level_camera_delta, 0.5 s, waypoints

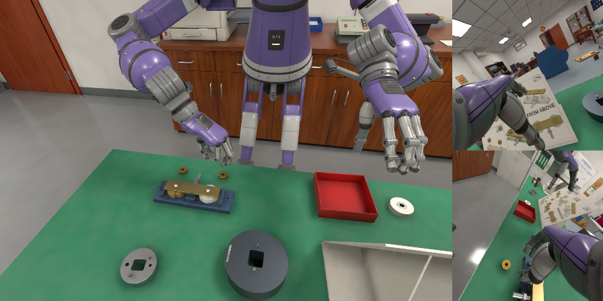R -49 435 484, 0 100 0, 90 0 -43, 36, tips 15 21 124, 24 72 125, 6 72 125, -10 40 66. L 258 307 333, -8 90 -42, -2 42 91, 96, tips 15 12 123, 21 -106 124, 4 -106 125, -13 -107 122. Base. Camera 534, -3 65 76, 100 5 0

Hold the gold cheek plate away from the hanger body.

R490497490500500500501t500499501i500502500m500499499r500500500 L500500500t500500500r500500500
